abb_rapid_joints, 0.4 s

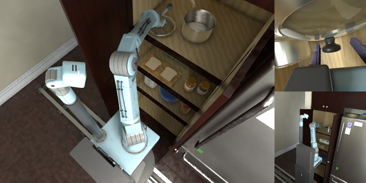R joints -57 26 -38 84 -30 34 -142, 650 257 1300, 80 -5 -59, 7 100 1, 72. Torso joints 593. Base. Camera -108 -173 2069, 34 30 -89, 65 -76 -1
MoveAbsJ [-57.0,25.6,-37.9,83.9,-29.9,34.1,-141.6], vmax, fine, tool0;
g_MoveTo 72.0;
Set_torso [592.6];
Set_base [0.0,0.0,0.0];

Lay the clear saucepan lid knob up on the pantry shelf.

MoveAbsJ [-63.8,19.9,-40.7,85.8,-35.7,40.1,-140.6], vmax, fine, tool0;
